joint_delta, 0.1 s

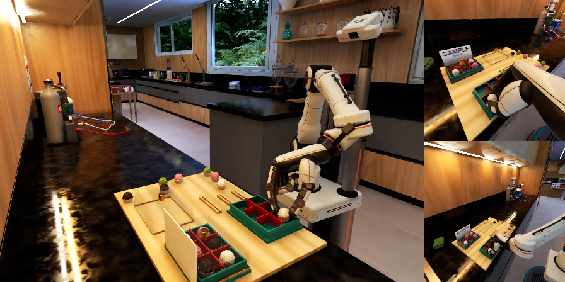R joints -56 12 98 -74 76 118, 552 412 64, 43 31 -85, 63 -78 3, 10, tips 22 45 176, 22 88 178, 9 64 89, -14 60 79, -31 59 72. Torso joints 364. Camera 1005 894 425, -43 -86 -27, -89 45 0

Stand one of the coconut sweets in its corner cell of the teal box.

R500501502500497504490t501507498i501493498m500500500r500500500l501500500
